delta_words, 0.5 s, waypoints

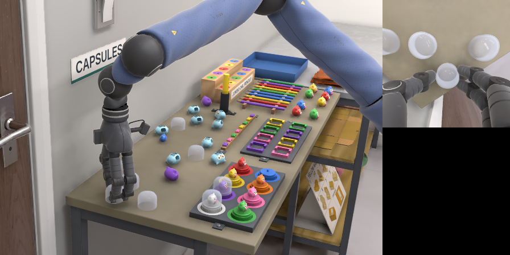R -152 643 1189, -1 100 0, 45 0 -89, 38, tips 0 -30 177, 15 30 178, -15 30 178. Base. Camera 1452, 2 37 93, 100 -5 0

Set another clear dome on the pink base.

R right 16 up 37 close 16t500508497i500493499m500493499 B500500500
